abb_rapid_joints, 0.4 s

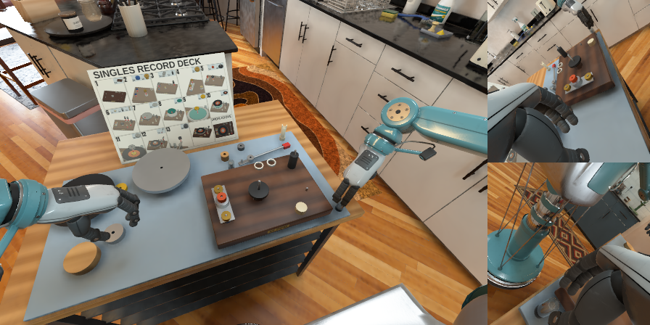R joints 51 76 -60 96 116 -80 -100, 354 -378 82, -1 0 -100, -34 94 0, 34, tips 15 22 124, 24 71 125, 7 71 125. L joints 52 56 -47 131 75 -71 -2, 387 151 173, 1 0 -100, -42 91 0, 34, tips 15 -22 124, 24 -71 125, 6 -71 125. Torso joints 309. Base. Head -18 49. Camera 142 -24 562, 63 -20 -75, -30 -95 0
T_ROB_R: MoveAbsJ [50.7,76.4,-59.6,95.8,116.2,-80.4,-99.6], vmax, fine, tool0;
T_ROB_R: g_MoveTo 34.1;
T_ROB_R: Set_thumb [14.8,22.3,124.1];
T_ROB_R: Set_index [24.2,71.5,125.5];
T_ROB_R: Set_middle [6.5,71.2,125.3];
T_ROB_L: MoveAbsJ [52.3,55.9,-46.7,131.1,74.8,-70.8,-1.7], vmax, fine, tool0;
T_ROB_L: g_MoveTo 33.9;
T_ROB_L: Set_thumb [15.2,-22.5,123.9];
T_ROB_L: Set_index [24.3,-71.5,125.1];
T_ROB_L: Set_middle [6.2,-71.3,125.1];
Set_torso [308.8];
Set_base [0.0,0.0,0.0];
Set_head [-17.8,48.6];

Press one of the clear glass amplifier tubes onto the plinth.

T_ROB_R: MoveAbsJ [50.3,76.4,-59.7,95.6,116.2,-80.0,-100.1], vmax, fine, tool0;
T_ROB_R: Set_thumb [15.0,22.5,124.1];
T_ROB_R: Set_index [24.2,71.6,125.5];
T_ROB_R: Set_middle [6.7,71.7,125.3];
T_ROB_L: g_MoveTo 34.0;
T_ROB_L: Set_thumb [15.4,-22.3,123.9];
Set_base [0.0,0.1,0.0];
